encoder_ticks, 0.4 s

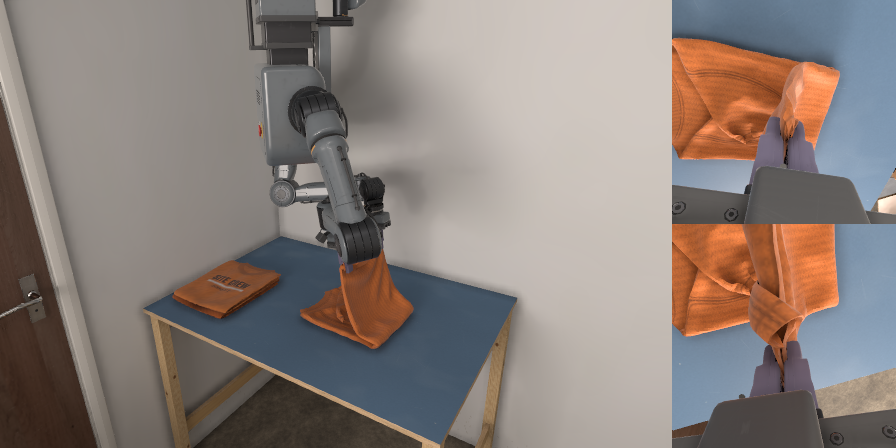R joints 10 47 -92 135 32 -95 17, 139 -143 238, 10 -10 -99, 66 -74 14, 7. L joints -12 -6 -26 111 -57 -99 123, 285 -10 238, 10 -10 -99, 66 -74 14, 8. Torso joints 688. Base. Camera -178 -1384 892, 21 91 -37, 97 -23 -1
2157,2580,1001,3589,2410,965,2245,7,1907,1985,1749,3310,1395,927,3443,8,688,0,0,2048

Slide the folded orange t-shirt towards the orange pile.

2156,2580,1002,3589,2410,965,2244,6,1907,1985,1749,3310,1395,926,3443,6,688,0,0,2048
